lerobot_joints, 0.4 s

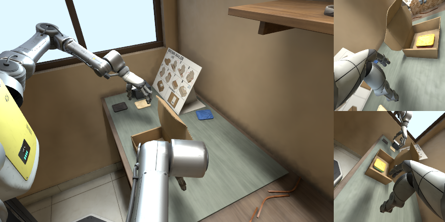R joints 53 78 -57 132 92 -45 -20, 512 -204 175, 11 5 -99, 17 98 7, 96, tips 10 -5 133, 25 107 135, 7 107 135, -11 44 72. L joints 64 89 -82 129 66 -31 25, 549 298 161, 2 -1 -100, -74 67 -2, 96, tips 10 5 134, 25 -107 135, 7 -108 135, -11 -43 71. Torso joints 727. Base. Camera 350 -563 690, 31 76 -58, 91 -42 -6
{"right_j1.pos": 52.7, "right_j2.pos": 78.1, "right_j3.pos": -56.9, "right_j4.pos": 131.8, "right_j5.pos": 92.0, "right_j6.pos": -44.9, "right_j7.pos": -20.5, "right_grip.pos": 92, "right_thumb_x.pos": 9.5, "right_thumb_y.pos": -5.0, "right_thumb_z.pos": 133.3, "right_index_x.pos": 25.4, "right_index_y.pos": 106.8, "right_index_z.pos": 135.4, "right_middle_x.pos": 7.2, "right_middle_y.pos": 106.9, "right_middle_z.pos": 135.0, "right_ring_x.pos": -10.7, "right_ring_y.pos": 43.7, "right_ring_z.pos": 71.5, "left_j1.pos": 63.8, "left_j2.pos": 89.0, "left_j3.pos": -82.0, "left_j4.pos": 129.4, "left_j5.pos": 66.4, "left_j6.pos": -31.2, "left_j7.pos": 24.6, "left_grip.pos": 92, "left_thumb_x.pos": 9.6, "left_thumb_y.pos": 4.6, "left_thumb_z.pos": 133.6, "left_index_x.pos": 25.4, "left_index_y.pos": -107.3, "left_index_z.pos": 135.3, "left_middle_x.pos": 7.3, "left_middle_y.pos": -107.7, "left_middle_z.pos": 134.8, "left_ring_x.pos": -10.6, "left_ring_y.pos": -43.3, "left_ring_z.pos": 71.4, "t1.pos": 727.3, "forward.pos": 0.0, "left.pos": 0.0, "turn_left.pos": 0.0}

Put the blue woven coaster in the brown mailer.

{"right_j1.pos": 52.3, "right_j2.pos": 79.1, "right_j3.pos": -56.7, "right_j4.pos": 133.1, "right_j5.pos": 91.8, "right_j6.pos": -44.4, "right_j7.pos": -20.2, "right_grip.pos": 93, "right_thumb_x.pos": 8.9, "right_thumb_y.pos": -5.6, "right_thumb_z.pos": 133.3, "right_index_x.pos": 25.4, "right_index_y.pos": 106.6, "right_index_z.pos": 135.4, "right_middle_x.pos": 7.1, "right_middle_y.pos": 107.1, "right_middle_z.pos": 135.0, "right_ring_x.pos": -10.7, "right_ring_y.pos": 43.7, "right_ring_z.pos": 71.6, "left_j1.pos": 63.6, "left_j2.pos": 89.9, "left_j3.pos": -81.7, "left_j4.pos": 130.9, "left_j5.pos": 65.1, "left_j6.pos": -31.4, "left_j7.pos": 25.8, "left_grip.pos": 92, "left_thumb_x.pos": 9.4, "left_thumb_y.pos": 5.3, "left_thumb_z.pos": 133.5, "left_index_x.pos": 25.4, "left_index_y.pos": -107.1, "left_index_z.pos": 135.3, "left_middle_x.pos": 7.3, "left_middle_y.pos": -107.8, "left_middle_z.pos": 134.7, "left_ring_x.pos": -10.6, "left_ring_y.pos": -43.5, "left_ring_z.pos": 71.4, "t1.pos": 727.3, "forward.pos": 34.2, "left.pos": 16.3, "turn_left.pos": 0.0}
